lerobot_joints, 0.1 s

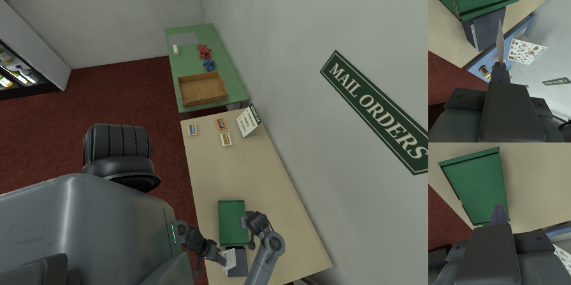R joints 9 3 -34 83 -71 -82 33, 339 -15 204, 1 2 -100, 95 -32 1, 0. L joints -35 5 -42 92 -3 -10 88, 157 -130 196, 46 -68 -57, 62 -21 76, 0. Torso joints 770. Base. Head 70 62. Camera 182 60 1064, 16 44 -89, 94 -35 0
{"right_j1.pos": 8.7, "right_j2.pos": 2.9, "right_j3.pos": -34.3, "right_j4.pos": 82.9, "right_j5.pos": -70.9, "right_j6.pos": -81.9, "right_j7.pos": 33.3, "right_grip.pos": 0, "left_j1.pos": -34.7, "left_j2.pos": 5.1, "left_j3.pos": -42.2, "left_j4.pos": 91.7, "left_j5.pos": -2.7, "left_j6.pos": -10.0, "left_j7.pos": 88.0, "left_grip.pos": 0, "t1.pos": 769.5, "forward.pos": 0.0, "left.pos": 0.0, "turn_left.pos": 0.0, "pan.pos": 69.8, "tilt.pos": 62.3}

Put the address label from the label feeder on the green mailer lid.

{"right_j1.pos": 7.8, "right_j2.pos": 1.6, "right_j3.pos": -31.9, "right_j4.pos": 82.6, "right_j5.pos": -71.9, "right_j6.pos": -84.3, "right_j7.pos": 32.4, "right_grip.pos": 0, "left_j1.pos": -33.1, "left_j2.pos": 11.0, "left_j3.pos": -39.1, "left_j4.pos": 93.2, "left_j5.pos": -6.6, "left_j6.pos": -0.8, "left_j7.pos": 89.5, "left_grip.pos": 0, "t1.pos": 769.5, "forward.pos": 0.1, "left.pos": 0.0, "turn_left.pos": 0.0, "pan.pos": 69.8, "tilt.pos": 62.3}
